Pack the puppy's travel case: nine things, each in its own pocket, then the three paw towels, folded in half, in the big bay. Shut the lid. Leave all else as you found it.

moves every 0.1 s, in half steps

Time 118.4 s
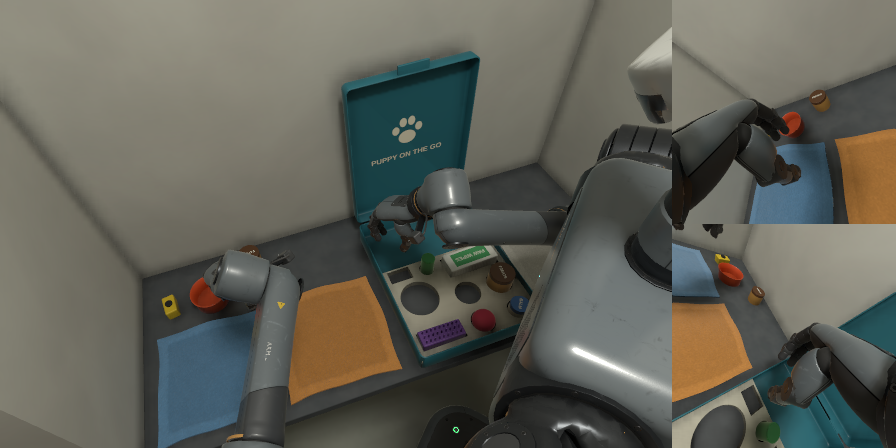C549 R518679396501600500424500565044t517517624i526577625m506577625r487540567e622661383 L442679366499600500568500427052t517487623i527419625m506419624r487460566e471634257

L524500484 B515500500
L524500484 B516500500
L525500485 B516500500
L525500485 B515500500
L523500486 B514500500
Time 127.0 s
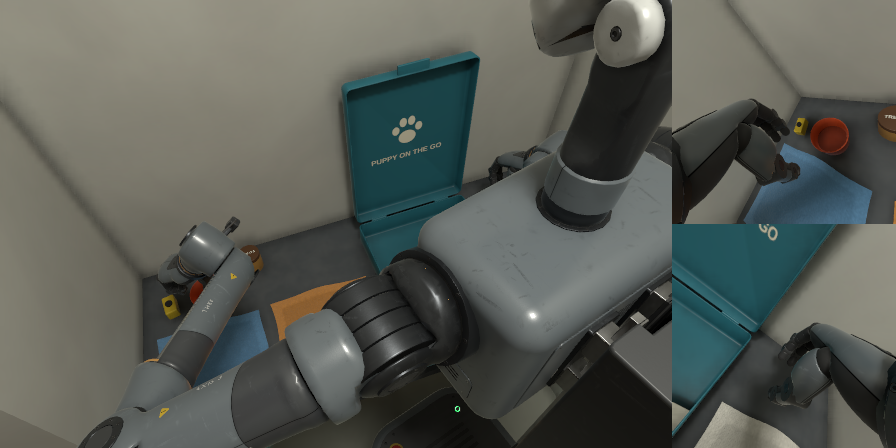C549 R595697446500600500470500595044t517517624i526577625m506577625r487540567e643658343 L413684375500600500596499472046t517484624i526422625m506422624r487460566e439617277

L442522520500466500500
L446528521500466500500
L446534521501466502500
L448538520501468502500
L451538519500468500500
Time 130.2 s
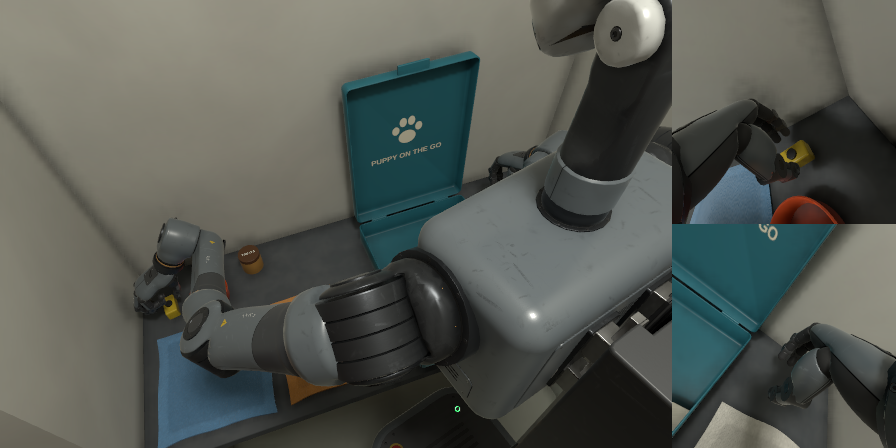C549 R595697446500600500470500595044t517517624i526577625m506577625r487540567e643658343 L381714388500600500589500545043t517483624i526423625m506424624r487460566e449640323

L500512500500498500500
L500512500
L500510500
L500510500
L502512501
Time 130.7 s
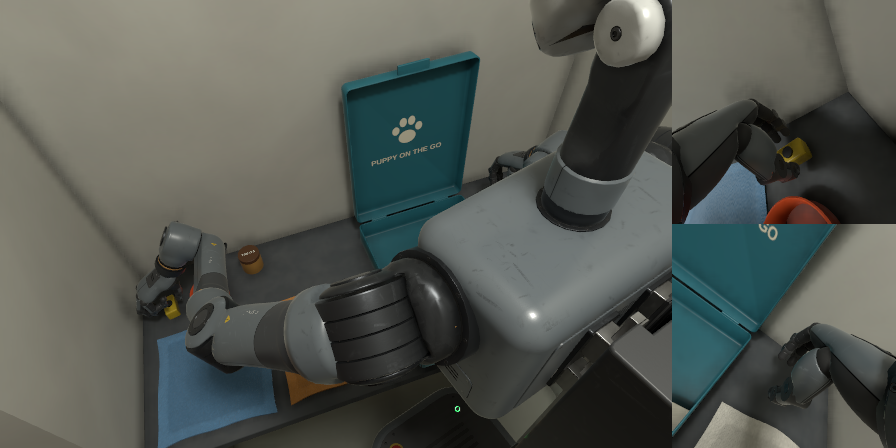C549 R595697446500600500470500595044t517517624i526577625m506577625r487540567e643658343 L381717388500600500589500546043t517483624i526423625m506424624r487460566e450641325

L502512501
L500510500
L500510500
L500510500
L500508500
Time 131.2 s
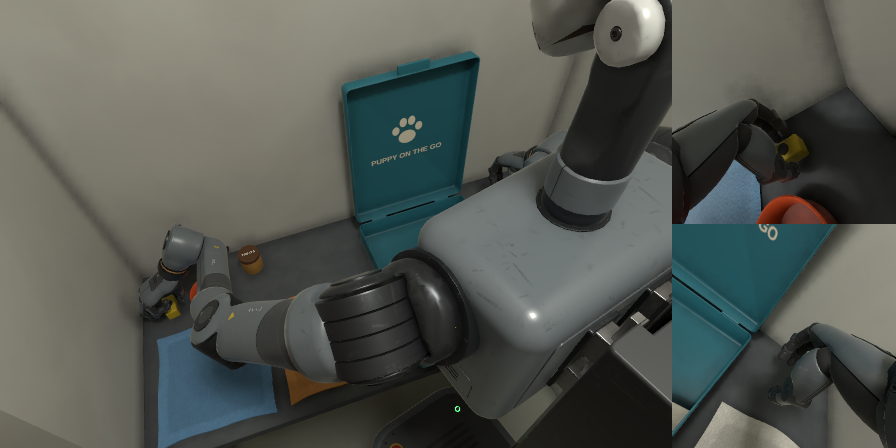C549 R595697446500600500470500595044t517517624i526577625m506577625r487540567e643658343 L381720388500600500589500546043t517483624i526423625m506424624r487460566e451642327

L500504500
hold
hold
Lt500495500i499505500m500505500
hold
Lt500495500i499505500m500505500
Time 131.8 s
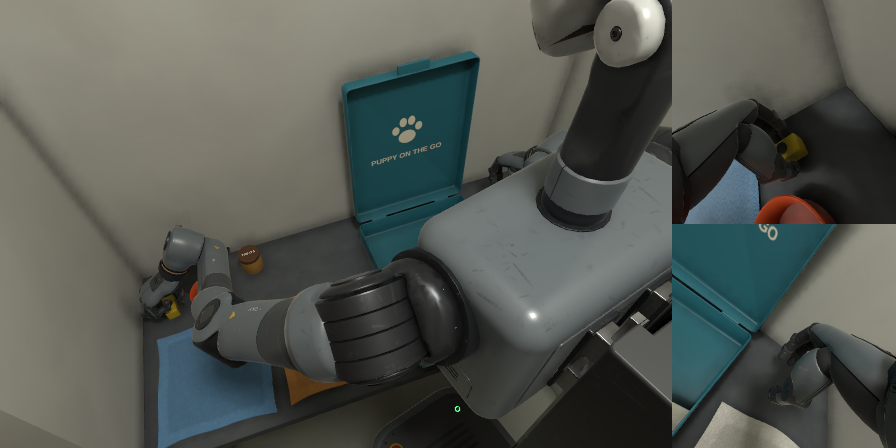C549 R595697446500600500470500595044t517517624i526577625m506577625r487540567e643658343 L382721388500600500589500546037t517480624i526427625m506428624r487460566e452642327

Lt500496500i499506500m500505500
Lt500496500i499506500m500505500
Lt500496500i499506500m500505500
Lt500501500i499506500m500505500
Lt500497499i500502499m500501499
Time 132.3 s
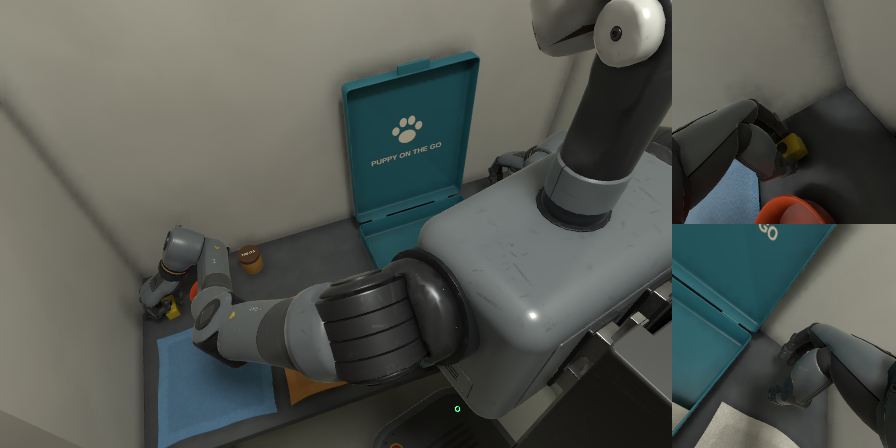C549 R595697446500600500470500595044t517517624i526577625m506577625r487540567e643658343 L381721388500600500589500546027t517477624i525434625m506433625r487460566e451642327

Lt501492499i500503499m500502499r500500498
Lt501487497i500503498m500502498r500500497
Li500504499m500503499
Lt501489498i499506499m500505499r500500497
Lr500500497
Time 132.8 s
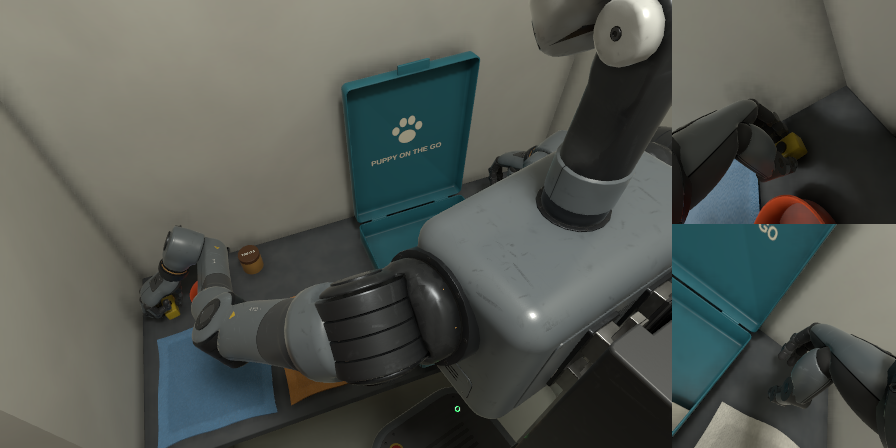C549 R595697446500600500470500595044t517517624i526577625m506577625r487540567e643658343 L381721388500600500589500546026t517475623i525433625m506433625r487460563e452642327

Li499507498m500506498
Lr500500497
hold
hold
L500488500r500499498e490492493
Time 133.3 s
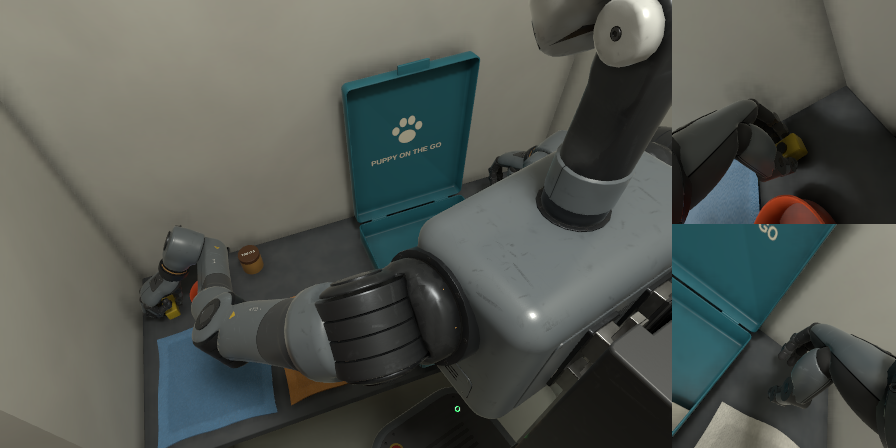C549 R595697446500600500470500595044t517517624i526577625m506577625r487540567e643658343 L381721388500600500589500546026t517476624i525434625m506434624r487460559e452642327

L500474500
L500460500
L502450499r500499499
L502436499
L506430500499502498500
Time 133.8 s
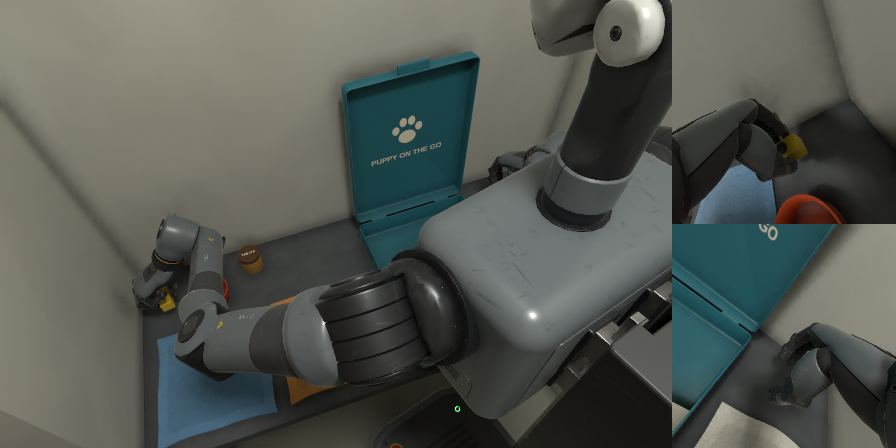C549 R595697446500600500470500595044t517517624i526577625m506577625r487540567e643658343 L382709388500600500589500546026t517476624i525434625m506434624r487458557e447639320

L523436501499508498500
L542450498500516500500e480488448
L560468495500526500500
L577482494500532500500
L583488494500534500500
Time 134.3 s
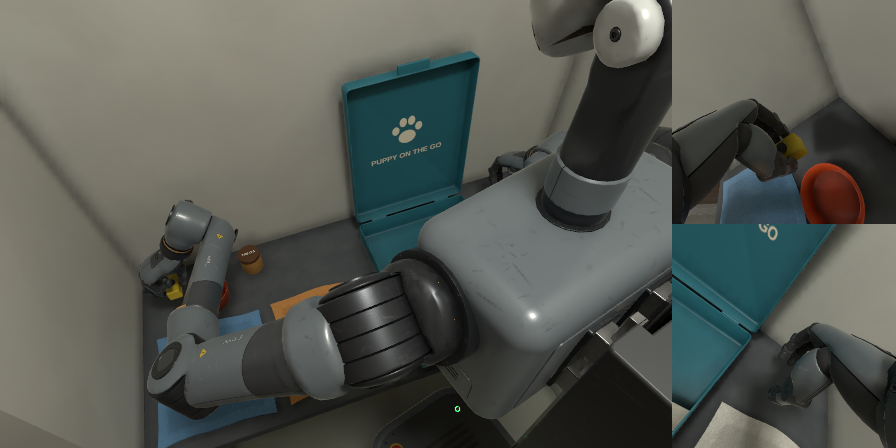C549 R595697446500600500470500595044t517517624i526577625m506577625r487540567e643658343 L395698387500600500596500529026t517476624i525434624m506434624r487458557e443636306

L583488496498534499500
L585490496498534499500e497490455
L585492496501534498500
L583492494501534498500
L583490494500534500500
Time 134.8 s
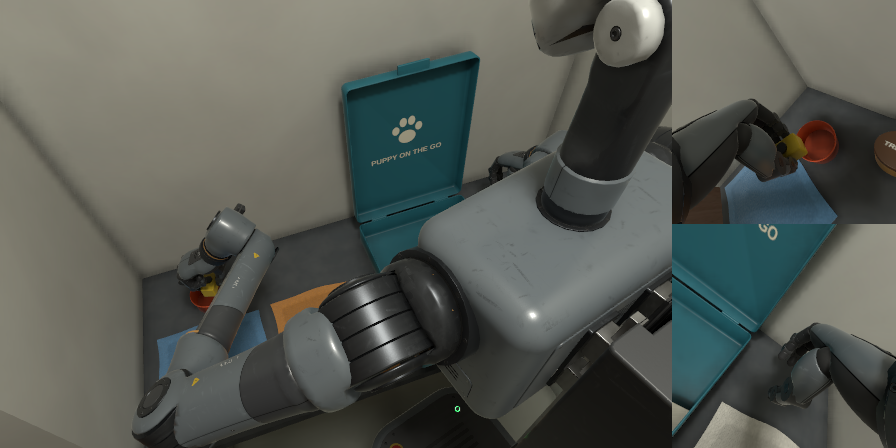C549 R595697446500600500470500595044t517517624i526577625m506577625r487540567e643658343 L419695385500600500600500497026t517476624i525434624m506434624r487458557e442634293

L585490494500534500500
L585490496499534498500e499488477
L585492496499534498500e497488482
L584492500500534500500e500494487
L585496502500530500500
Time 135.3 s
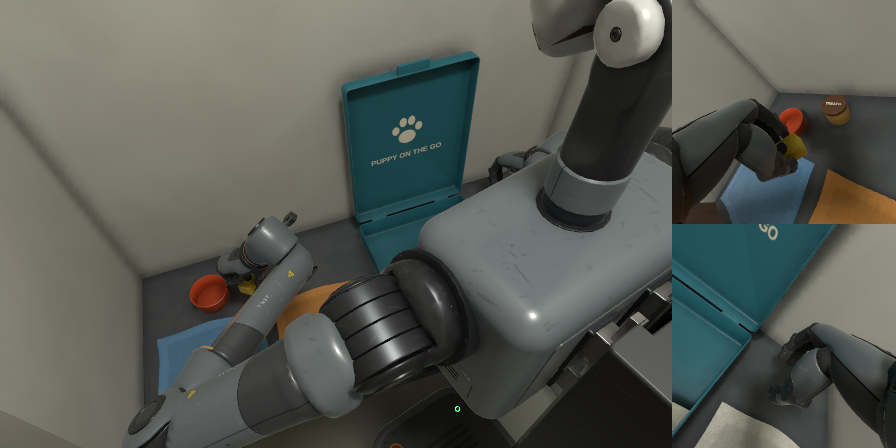C549 R595697446500600500470500595044t517517624i526577625m506577625r487540567e643658343 L442692384500600500594500465026t517476624i525434624m506434624r487458557e442632287

L586498507500528500500
L586500511501528498500
L587500516499528498500
L587502518498526499500e507522527
L587502516500526500500e508522529
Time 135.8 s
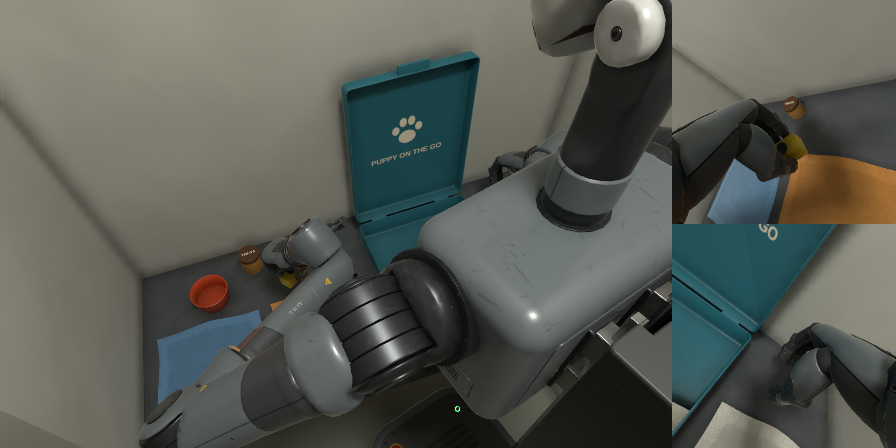C549 R595697446500600500470500595044t517517624i526577625m506577625r487540567e643658343 L466692387500600499581500442026t517476624i525434624m506434624r487458557e445638291

L587502516501526498500e512524529
L585502515501526498500e514526529
L585502515500528500500e515526534
L587502516500528500500e518526537
L587500516501526498500e520524539
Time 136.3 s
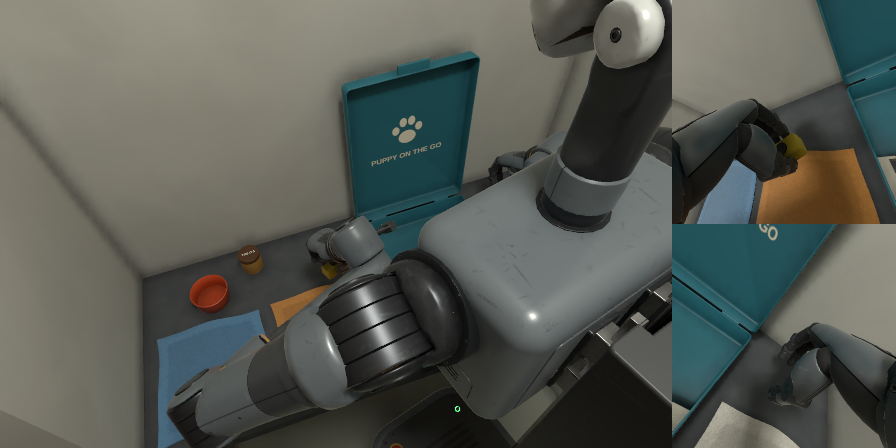C549 R595697446500600500470500595044t517517624i526577625m506577625r487540567e643658343 L490692391499600500563500423026t517476624i525434624m506434624r487458557e449645300

L587502516501526498500e521524540
L588502514501528498500e523522542
L587500516501528498500e524520545
L587502516498526499500e527520548
L583504514498526499500e530518547
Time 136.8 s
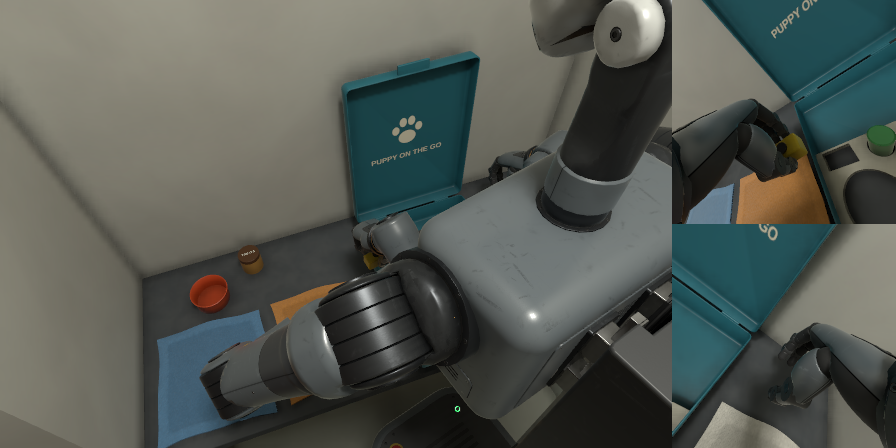C549 R595697446500600500470500595044t517517624i526577625m506577625r487540567e643658343 L512692395500600500544500410026t517476624i525434624m506434624r487458557e456651312

L568516510501522498500e524514532
L550530507501516498500
L526542504
L508546502
L500540500
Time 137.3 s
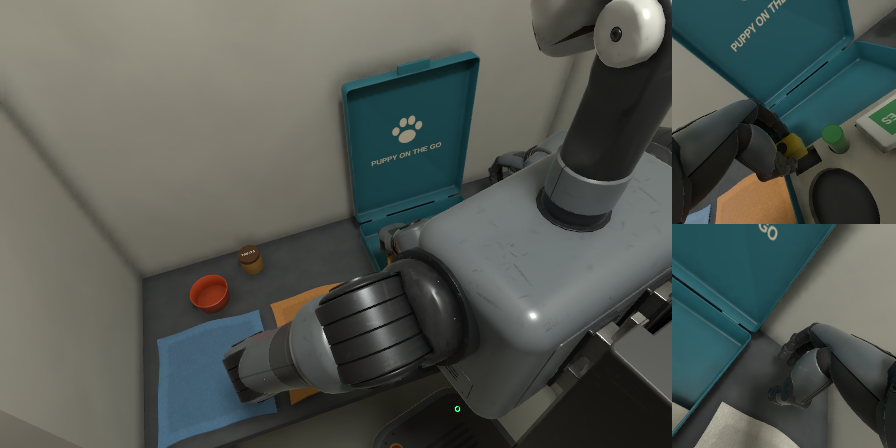C549 R595697446500600500470500595044t517517624i526577625m506577625r487540567e643658343 L526700397500600499530500405026t517476624i525434624m506434624r487458557e461654317

L500530500
L501516498
hold
hold
hold
L500502500
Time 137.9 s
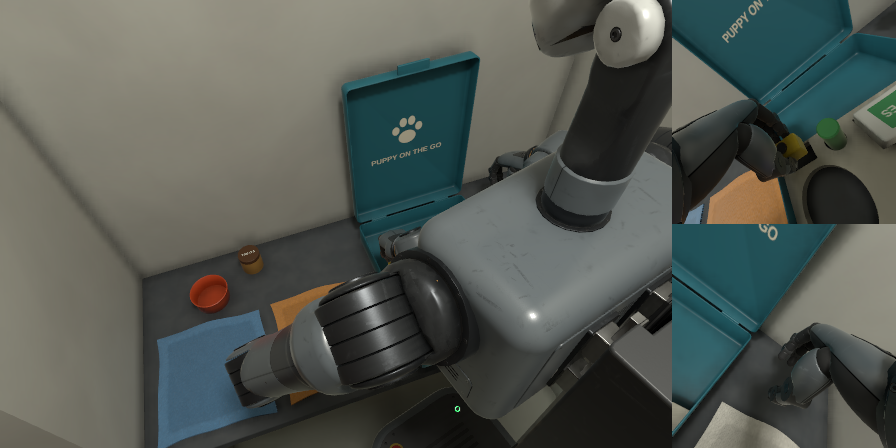C549 R595697446500600500470500595044t517517624i526577625m506577625r487540567e643658343 L526705397500600500530500405026t517476624i525434624m506434624r487458557e462655316

L500504500
L502506499
L502508499
L502510499
L503510497502502501500
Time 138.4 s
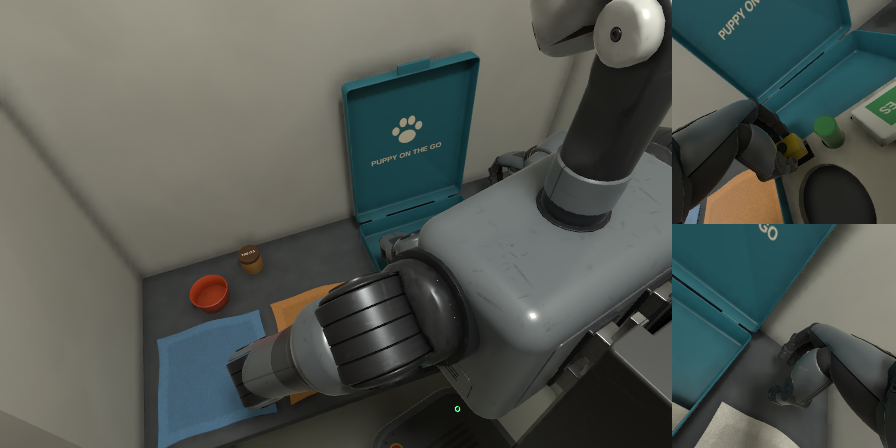C549 R595697446500600500470500595044t517517624i526577625m506577625r487540567e643658343 L526707396500600500530500405026t517476624i525434624m506434624r487458557e462656316

L503510497
L502510499
L502510501e500498506
L500510500
L498510499
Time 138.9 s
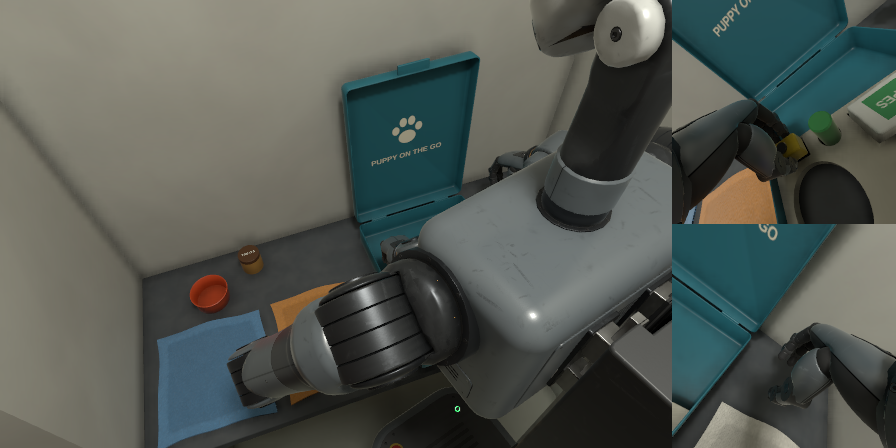C549 R595697446500600500470500595044t517517624i526577625m506577625r487540567e643658343 L527710396500600500529500404026t517476624i525434624m506434624r487458557e462656316

L500510500
L500510500
L500510500
L500510500
L501512498
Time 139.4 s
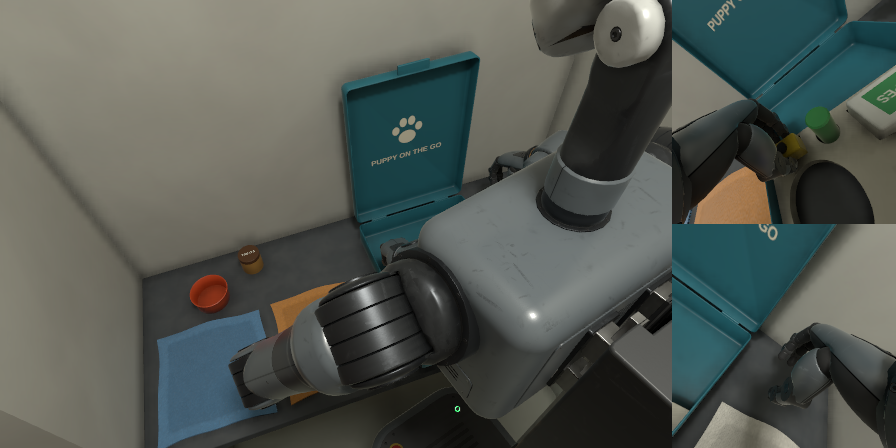C549 R595697446500600500470500595044t517517624i526577625m506577625r487540567e643658343 L526713396500600501529501404026t517476624i525434624m506434624r487458557e463656315

L501510498
L501510498
L500500500
hold
hold
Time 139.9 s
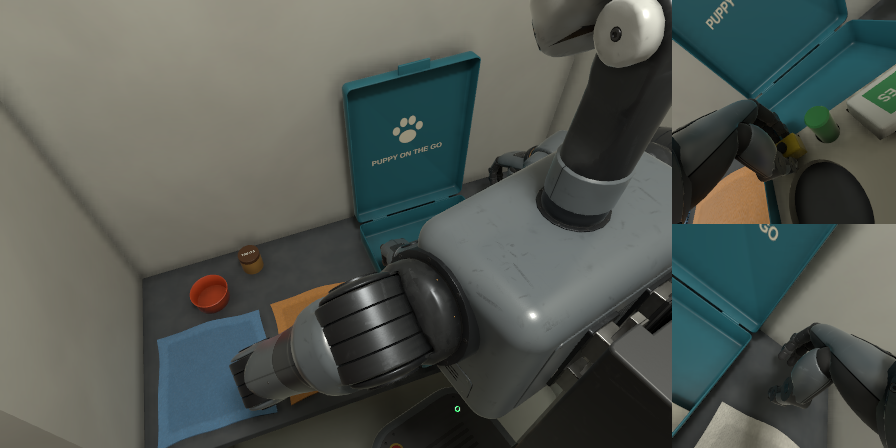C549 R595697446500600500470500595044t517517624i526577625m506577625r487540567e643658343 L527713396500600500529500404026t517476624i525434624m506434624r487458557e463656315

hold
hold
hold
L501500498499498502500t501494499i500503500m500503500
L501498498t500499500i500501500m500501500
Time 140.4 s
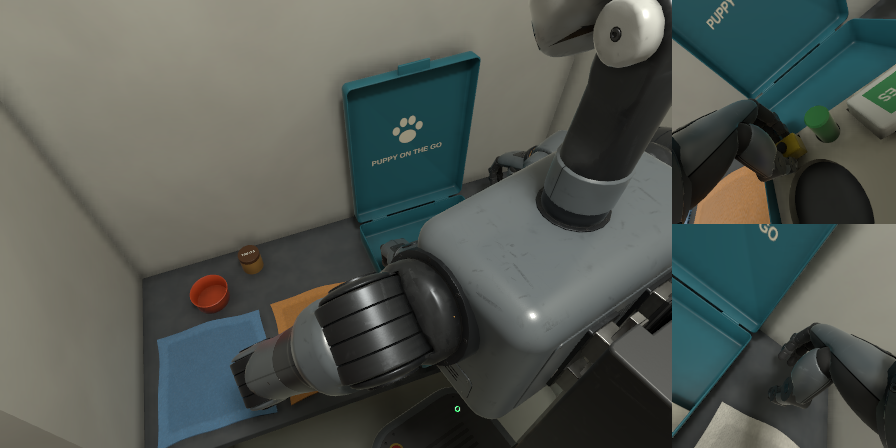C549 R595697446500600500470500595044t517517624i526577625m506577625r487540567e643658343 L527713396499600500530500405026t517476624i525433625m506433625r487458557e463657315

Lt500501500i500499500m500499500
Lt500502500i500499499m500499499
Lt500502500i500498500m500498500
Lt500503500i500497500m500497500
Lt500505500i501493500m500494500r500501503
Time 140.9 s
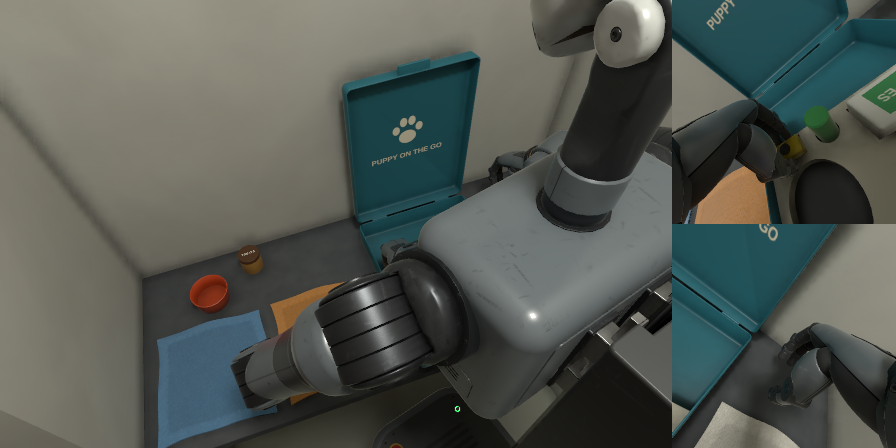C549 R595697446500600500470500595044t517517624i526577625m506577625r487540567e643658343 L527713396499600500530500405033t516479624i526430625m506430625r487458557e463657315

Lt500503500r500501505
Lm500496500r500502506
Lr500501506
hold
Lr500500503
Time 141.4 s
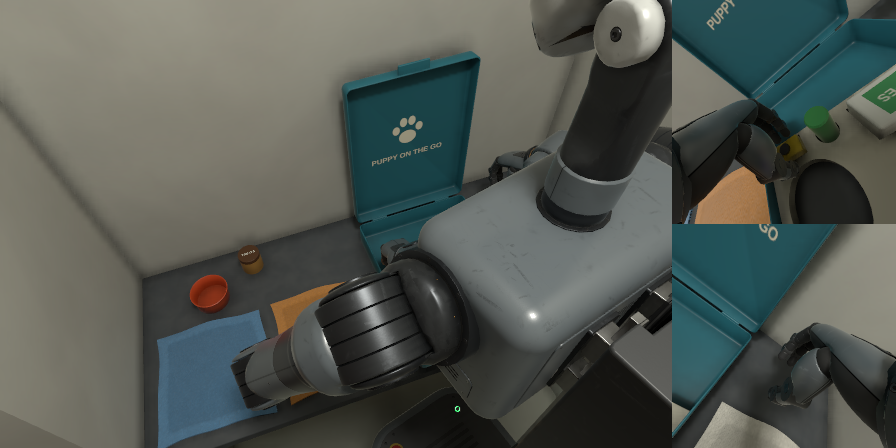C549 R595697446500600500470500595044t517517624i526577625m506577625r487540567e643658343 L527713396499600500530500405040t516482624i526425624m506425625r487460565e463657315

L500498500
L499490502
L499478502
L500464500
L500452500498500499500
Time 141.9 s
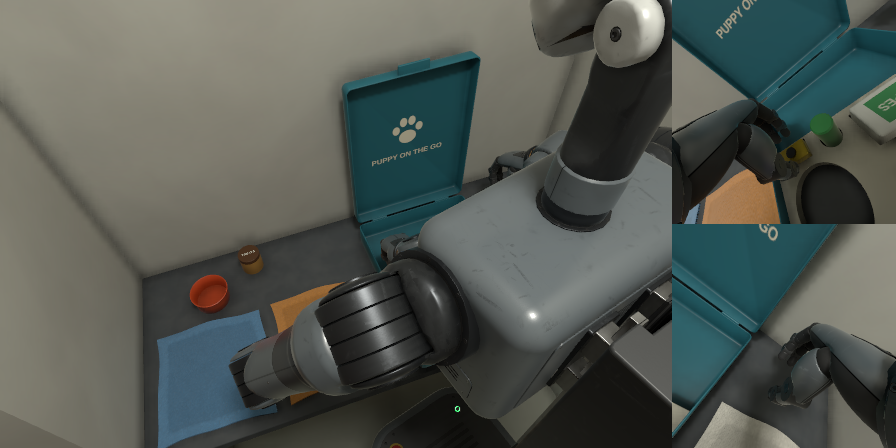C549 R595697446500600500470500595044t517517624i526577625m506577625r487540567e643658343 L527707396499600500530500405040t516482624i526425624m506425625r487460566e463656316

L496442501e487488509
L489438501t500502500i500497500m500497500e481484507
L468448501501500498500t500508500i501492500m500492500e473480494
L448466499t500513500i501487500m500487500e463476478
L432482498t500517500i502484500m500484500e457468468
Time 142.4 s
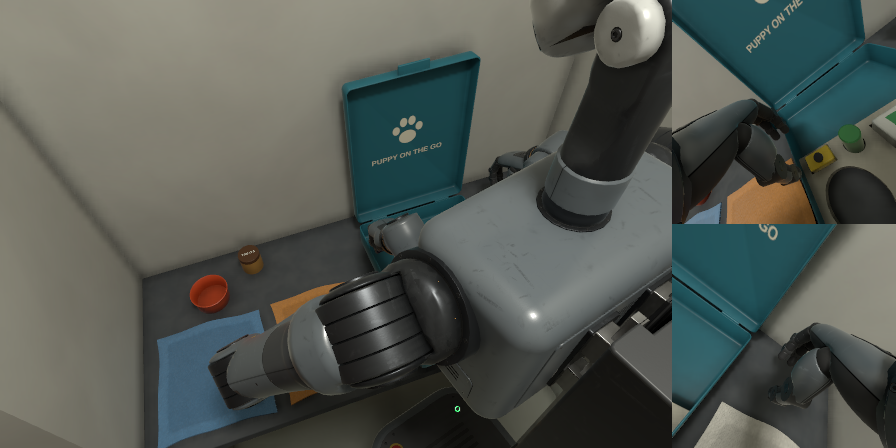C549 R595697446500600500470500595044t517517624i526577625m506577625r487540567e643658343 L518694396501600500530500405060t516491624i527415625m506415625r487460566e457651315

L420492497t500518500i502483500m500482500e456462460
L415498498499498502500t501518498i502484499m500482500e457458456
L415500498t501513498i501488499m500486500e461456457
L415498498e463454458
L415496498502498501500t500503499e465452458
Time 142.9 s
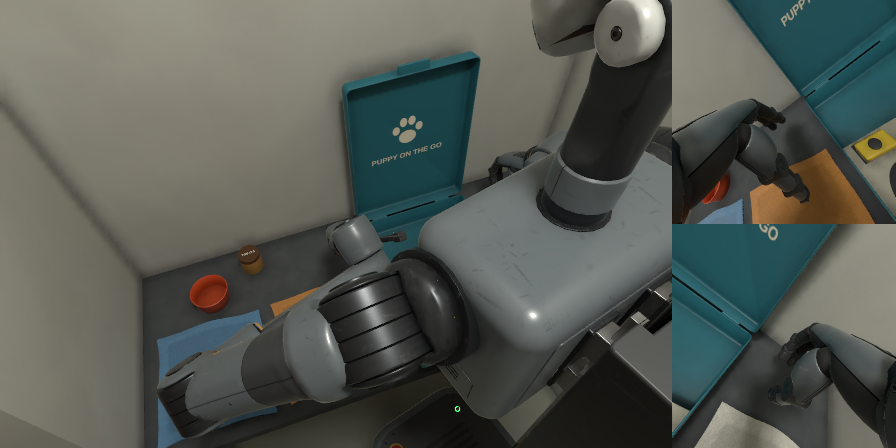C549 R595697446500600500470500595044t517517624i526577625m506577625r487540567e643658343 L495693395500600499531499405096t517512622i529394623m506393625r487460566e445640303

L415496498
L415498498
L415498498
L415498498
L415498498500498500500
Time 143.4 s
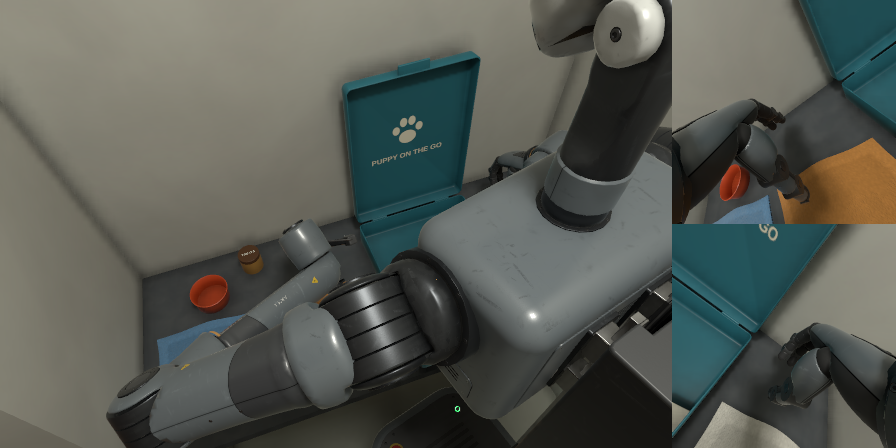C549 R595697446500600500470500595044t517517624i526577625m506577625r487540567e643658343 L472693395500600500532500405096t517513622i529394624m506393625r487460566e439627293

L415498498
L415498498e488454484
L415498498
L415496500500498500500
L415496498
